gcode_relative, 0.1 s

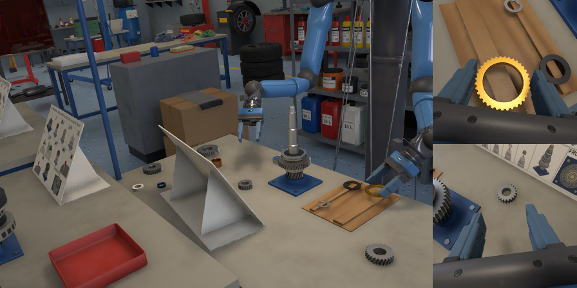R 648 -197 144, 66 39 -64, 50 -86 0, 57. L 591 281 50, 59 -50 -64, -64 -77 0, 74. Base. Camera 1689 749 695, -63 -68 -37, -70 70 -11

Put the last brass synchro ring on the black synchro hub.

T2 G91 G1 X1.3 Y-5.6 Z17.6 A0.0 B0.0 C-0.2 S63.2
